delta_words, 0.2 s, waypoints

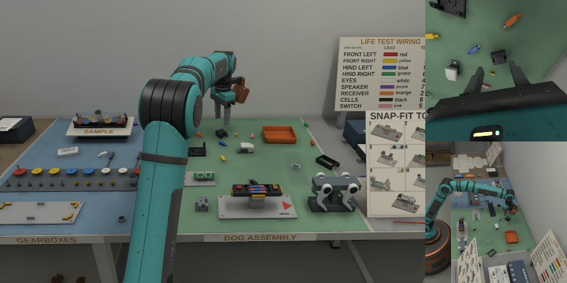R 41 530 1149, 0 100 -1, -51 1 86, 55. Camera 616, 0 48 87, 100 0 0

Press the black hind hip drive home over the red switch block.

R left 3 down 23 away 7 tipaway 1
